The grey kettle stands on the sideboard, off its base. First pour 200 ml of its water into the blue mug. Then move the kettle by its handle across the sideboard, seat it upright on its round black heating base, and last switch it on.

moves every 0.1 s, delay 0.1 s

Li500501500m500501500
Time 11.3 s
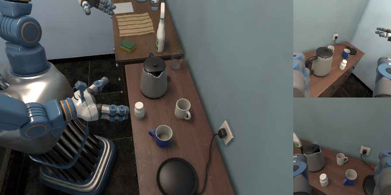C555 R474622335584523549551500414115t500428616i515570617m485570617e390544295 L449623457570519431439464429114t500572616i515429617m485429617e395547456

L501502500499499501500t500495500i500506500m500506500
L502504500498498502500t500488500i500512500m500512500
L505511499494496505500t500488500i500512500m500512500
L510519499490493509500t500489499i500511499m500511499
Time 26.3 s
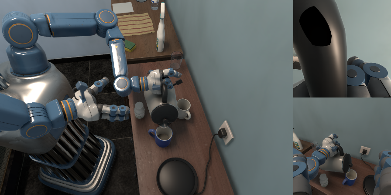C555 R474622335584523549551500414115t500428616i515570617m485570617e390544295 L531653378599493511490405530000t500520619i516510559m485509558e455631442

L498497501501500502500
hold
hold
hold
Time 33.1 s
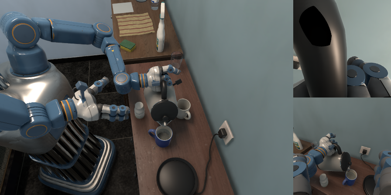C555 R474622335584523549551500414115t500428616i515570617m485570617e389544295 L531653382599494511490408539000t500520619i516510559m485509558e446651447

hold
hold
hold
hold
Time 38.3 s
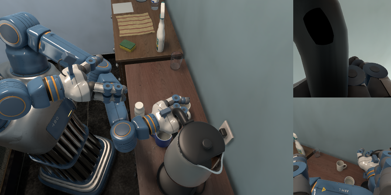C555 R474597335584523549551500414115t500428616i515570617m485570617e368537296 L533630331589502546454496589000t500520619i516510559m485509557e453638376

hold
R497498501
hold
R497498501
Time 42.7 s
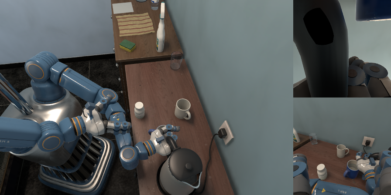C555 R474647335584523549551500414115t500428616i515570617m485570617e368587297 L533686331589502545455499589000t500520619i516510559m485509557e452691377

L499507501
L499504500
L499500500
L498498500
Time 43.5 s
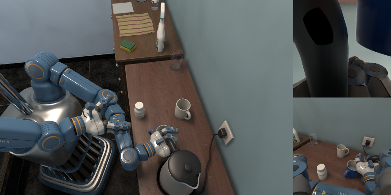C555 R474647335584523549551500414115t500428616i515570617m485570617e368587297 L533689331589502545455499589000t500520619i516510559m485509558e452693377

Lt500524504i500504515m500506515
Lt500540501i501487547m500489547
Lt500541497i501447560m500449561
Lt500533494i500418546m501421547
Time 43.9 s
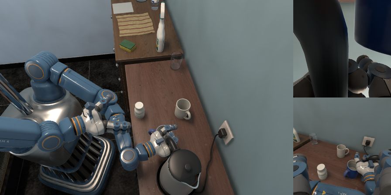C555 R474647336584523549551500414115t500428616i515570617m485570617e368587297 L532689332589501545455499589009t500544623i517513582m484512582e452693377

Lt500521494i498424524
hold
L500501500500500500500m500475495
L499500500t500501499i500491495m500488495
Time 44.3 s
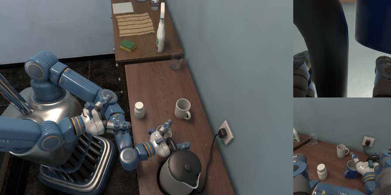C555 R474647336584523549551500414115t500428616i515570617m485570617e368587297 L533689332589502545455500590108t500570617i515438621m485441622e452693377

L498500500t500493500i500502497m500500497
L496500501t500489500i500507498m500506498
L491499502500501500500t500489499i500508498m500508498
L486499501500503500500t500491499i500508499m500508499
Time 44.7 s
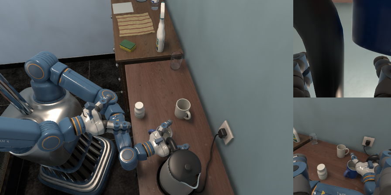C555 R474647336584523549551500414115t500428616i515570617m485570617e368587297 L531689332590502544456500590101t500563617i515440618m485439619e452694378

L485498501500507500500t500498500i500500499m500499500
L487497500500511500500t500489501i500509501m500508501
L488497499500514500500t500497500i500503500m500503500
L488497498500516500500t500493500i500506500m500506500
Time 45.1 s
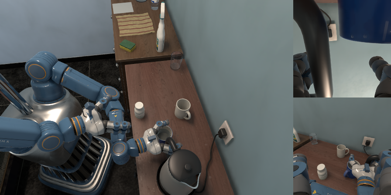C555 R474647336584523549551500414115t500428616i515570617m485570617e368587297 L525688332595502532468500595088t500555617i515445618m485445618e453698386

L489497498500517500500t500484499i500513500m500513500
L490496497500517500500t500501499i500499499m500498499
L489496496500517500500m500498499
L487496495500516499500m500495499
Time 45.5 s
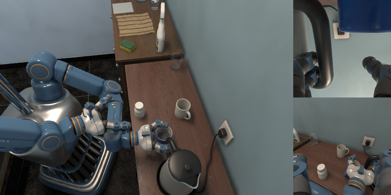C555 R474647336584523549551500414115t500428616i515570617m485570617e368587297 L520687331600502507493500600073t500547617i515452618m485451618e454703400

L482495497500515499500
L479493499500514500500e502496528
L482493500500510500500i500499500e505489522
L488496500500506500500e504490513
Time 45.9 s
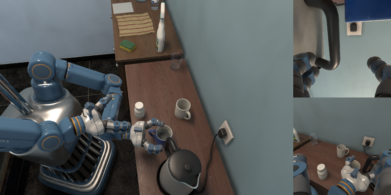C555 R474647336584523549551500414115t500428616i515570617m485570617e368587297 L512684330599501485515500599084t500554616i515447617m485447618e454704412

L495498500
hold
hold
hold
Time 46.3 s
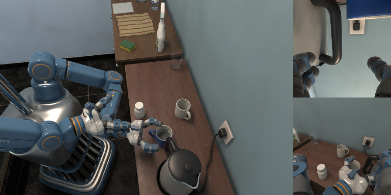C555 R474647336584523549551500414115t500428616i515570617m485570617e368587297 L510684330598501481519500598084t500554616i515447617m485447617e455701415

hold
L501500500
hold
L501500500
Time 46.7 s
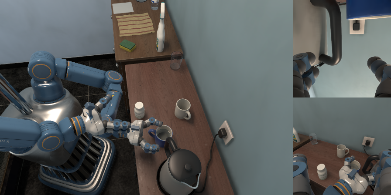C555 R474647336584523549551500414115t500428616i515570617m485570617e368587297 L511684330598501482518500598084t500554616i515447617m485447617e455701415

L500500500
hold
hold
Lt500491503i500503502m500503502
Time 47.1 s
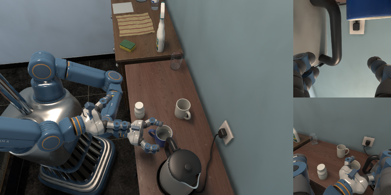C555 R474647336584523549551500414115t500428616i515570617m485570617e368587297 L511684330598501482518500598084t500554616i515447617m485447617e455701415

Lt500474505i499513506m499512505
Lt500457502i498523507m499522507
Lt500446491i497525506m499527505
Lt500453485i498521503m500522503
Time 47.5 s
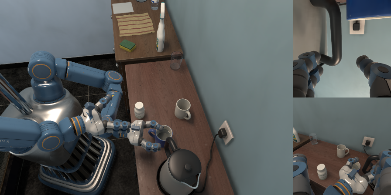C555 R474647336584523549551500414115t500428616i515570617m485570617e368587297 L511684330598501482518500598049t500529621i514457623m484457623e455701415

hold
Lt500486492i499506499m500505500
Lt500496497i500505497m500503498
Lt500502502i501503491m500504491
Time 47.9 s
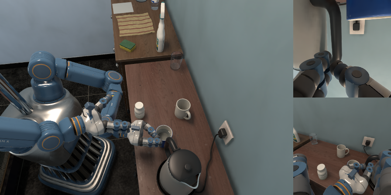C555 R474647336584523549551500414115t500428616i515570617m485570617e368587297 L511684330598501482518500598000t500492608i512473625m484473625e455701415

Lt500506505i502502480m500502479
Lt500508506i503497474m500497473
Li502497479
Li501494488
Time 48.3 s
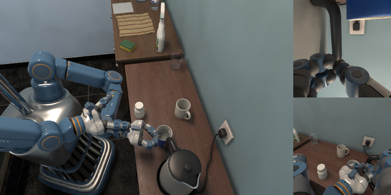C555 R474647336584523549551500414115t500428616i515570617m485570617e368587297 L511684330598501482518500598000t500498612i515478605m484478604e455701415

Lm500495495
Li500496498
Li500498498m500498499
L499499500502501499500
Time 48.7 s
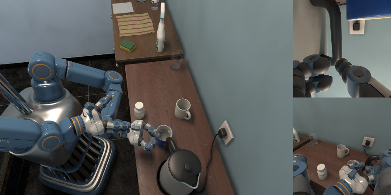C555 R474647336584523549551500414115t500428616i515570617m485570617e368587297 L511684330598501482518500598005t500500614i515473597m485473596e455701415

L499498500505502497500i500499499
L499496501510504493500
L498494501514507489500
L497492502518509486500
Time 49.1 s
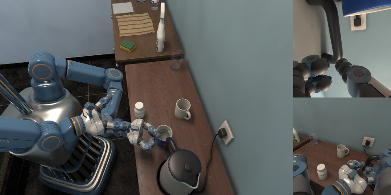C555 R474647335584523549551500414115t500428616i515570617m485570617e368587297 L510683330597496477522487597006t500500614i515472595m485472596e455699418

L497491501521509485500
L499491502522509484500
L500491502522508484500
L501492503522507485500
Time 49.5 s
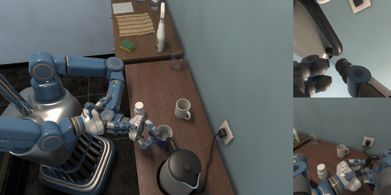C555 R474647335584523549551500414115t500428616i515570617m485570617e368587297 L510679331591484461528452583006t500500614i515472595m485472596e457689428

L502492503522507485500
L504493504522507485500e499471519
L506493505522506485500
L508494505523505486500
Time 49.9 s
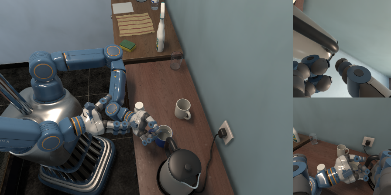C555 R474647336584523549551500414115t500428616i515570617m485570617e368587297 L511676332581479446520422560006t500500614i515472595m485472596e458676437

L510495505525506487500
L512496506525506489500
L514497507525505491500e494460506
L516499506526506493500e493461503
